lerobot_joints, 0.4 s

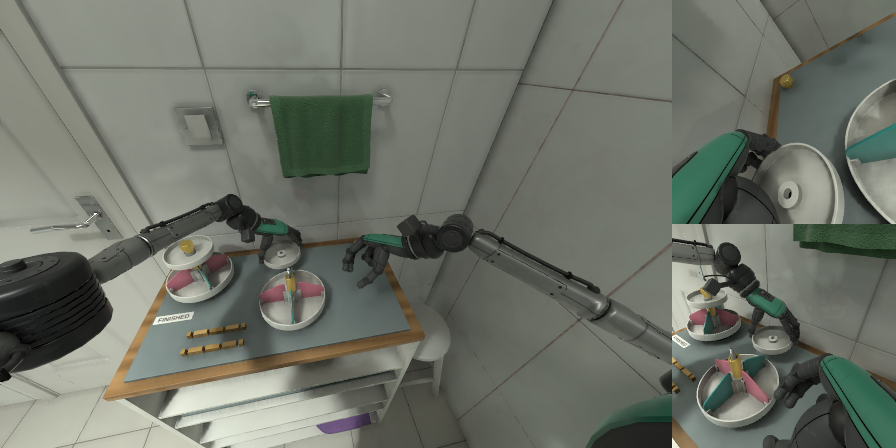R joints 26 61 -30 121 77 -52 32, 435 -120 165, -17 55 -82, 95 31 1, 36, tips 15 21 125, 24 72 125, 7 72 126, -10 40 66, -22 39 60. L joints 79 16 -90 40 117 -51 -57, 640 58 65, 1 -2 -100, -39 92 -3, 96, tips 16 16 121, 21 -111 122, 4 -109 124, -13 -103 121, -28 -102 104. Torso joints 312. Base. Camera 115 -15 553, 79 -15 -60, -17 -98 1
{"right_j1.pos": 26.3, "right_j2.pos": 60.5, "right_j3.pos": -30.1, "right_j4.pos": 120.7, "right_j5.pos": 77.3, "right_j6.pos": -51.9, "right_j7.pos": 31.9, "right_grip.pos": 37, "right_thumb_x.pos": 14.9, "right_thumb_y.pos": 21.0, "right_thumb_z.pos": 124.5, "right_index_x.pos": 24.3, "right_index_y.pos": 72.1, "right_index_z.pos": 125.3, "right_middle_x.pos": 6.6, "right_middle_y.pos": 71.8, "right_middle_z.pos": 125.7, "right_ring_x.pos": -9.8, "right_ring_y.pos": 40.4, "right_ring_z.pos": 66.2, "right_little_x.pos": -21.6, "right_little_y.pos": 39.2, "right_little_z.pos": 60.0, "left_j1.pos": 79.4, "left_j2.pos": 15.8, "left_j3.pos": -90.4, "left_j4.pos": 40.0, "left_j5.pos": 116.8, "left_j6.pos": -51.1, "left_j7.pos": -56.9, "left_grip.pos": 100, "left_thumb_x.pos": 16.0, "left_thumb_y.pos": 16.3, "left_thumb_z.pos": 120.9, "left_index_x.pos": 20.8, "left_index_y.pos": -111.0, "left_index_z.pos": 122.0, "left_middle_x.pos": 3.8, "left_middle_y.pos": -108.7, "left_middle_z.pos": 124.3, "left_ring_x.pos": -12.9, "left_ring_y.pos": -103.5, "left_ring_z.pos": 121.1, "left_little_x.pos": -28.0, "left_little_y.pos": -101.6, "left_little_z.pos": 103.5, "t1.pos": 312.4, "forward.pos": 0.0, "left.pos": 0.0, "turn_left.pos": 0.0}

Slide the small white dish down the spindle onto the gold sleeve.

{"right_j1.pos": 26.2, "right_j2.pos": 60.6, "right_j3.pos": -30.1, "right_j4.pos": 120.7, "right_j5.pos": 77.3, "right_j6.pos": -51.8, "right_j7.pos": 31.9, "right_grip.pos": 38, "right_thumb_x.pos": 14.5, "right_thumb_y.pos": 21.4, "right_thumb_z.pos": 124.5, "right_index_x.pos": 24.3, "right_index_y.pos": 71.5, "right_index_z.pos": 126.0, "right_middle_x.pos": 6.6, "right_middle_y.pos": 71.9, "right_middle_z.pos": 125.7, "right_ring_x.pos": -9.9, "right_ring_y.pos": 40.6, "right_ring_z.pos": 66.3, "right_little_x.pos": -21.4, "right_little_y.pos": 39.2, "right_little_z.pos": 60.0, "left_j1.pos": 95.6, "left_j2.pos": 30.9, "left_j3.pos": -103.0, "left_j4.pos": 74.7, "left_j5.pos": 102.3, "left_j6.pos": -40.6, "left_j7.pos": -11.7, "left_grip.pos": 100, "left_thumb_x.pos": 12.9, "left_thumb_y.pos": -2.7, "left_thumb_z.pos": 123.9, "left_index_x.pos": 20.2, "left_index_y.pos": -94.8, "left_index_z.pos": 127.0, "left_middle_x.pos": 4.0, "left_middle_y.pos": -99.8, "left_middle_z.pos": 125.4, "left_ring_x.pos": -12.5, "left_ring_y.pos": -98.6, "left_ring_z.pos": 122.0, "left_little_x.pos": -28.0, "left_little_y.pos": -101.6, "left_little_z.pos": 103.5, "t1.pos": 312.9, "forward.pos": -0.1, "left.pos": 0.1, "turn_left.pos": 0.0}
